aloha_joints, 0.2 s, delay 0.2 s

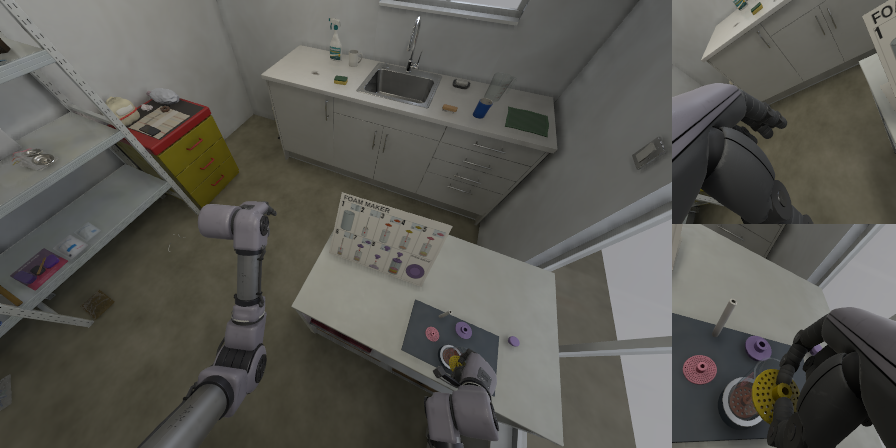R joints -36 3 121 -30 -60 57, 266 -356 156, 4 -3 -100, 70 -71 5, 4, tips 15 32 108, 22 56 109, 5 45 63, -12 43 56, -28 39 51. L joints 23 -1 107 -1 -93 0, 564 264 342, 0 0 -100, -100 0 0, 96, tips 15 12 123, 26 -105 124, 5 -106 125, -16 -106 122, -40 -102 103. Torso joints 693. Base. Camera 229 8 942, 53 6 -85, 11 -99 0
[0.409, -0.023, 1.863, -0.021, -1.626, -0.007, 1.00, 0.015, 0.012, 0.123, 0.026, -0.105, 0.124, 0.005, -0.106, 0.125, -0.016, -0.106, 0.122, -0.040, -0.102, 0.103, -0.620, 0.050, 2.109, -0.529, -1.042, 1.003, 0.04, 0.015, 0.032, 0.108, 0.022, 0.056, 0.109, 0.005, 0.045, 0.063, -0.012, 0.043, 0.056, -0.028, 0.039, 0.051, 0.693, 0.000, 0.000, 0.000]

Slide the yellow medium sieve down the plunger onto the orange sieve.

[0.410, -0.022, 1.863, -0.022, -1.626, -0.007, 1.00, 0.015, 0.012, 0.123, 0.026, -0.105, 0.124, 0.005, -0.106, 0.125, -0.016, -0.106, 0.122, -0.040, -0.102, 0.103, -0.647, 0.166, 2.160, -0.480, -1.141, 1.121, 0.00, 0.016, 0.040, 0.105, 0.021, 0.047, 0.104, 0.005, 0.045, 0.063, -0.012, 0.042, 0.056, -0.027, 0.040, 0.051, 0.693, 0.000, 0.000, 0.000]
